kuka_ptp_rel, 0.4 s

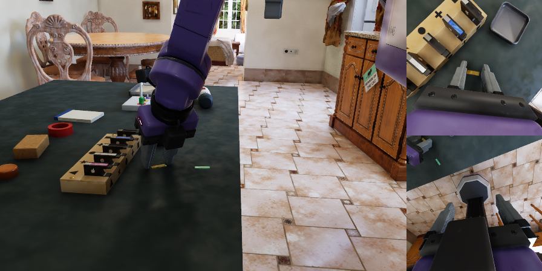R joints 139 33 70 119 101 97 -134, 353 -63 281, 0 0 -100, 0 -100 0, 94. L joints 125 14 19 105 -2 -2 131, 540 112 17, 34 -37 -87, -74 -67 0, 34. Torso joints 679. Camera 318 694 284, 21 -92 -34, -97 -23 2

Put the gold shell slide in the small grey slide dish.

L: PTP_REL {A1 -0.04, A2 0.01, A3 0.01, A4 -0.05, A5 0.06, A6 -0.09, A7 0.04}
L: GRIP(25.0)
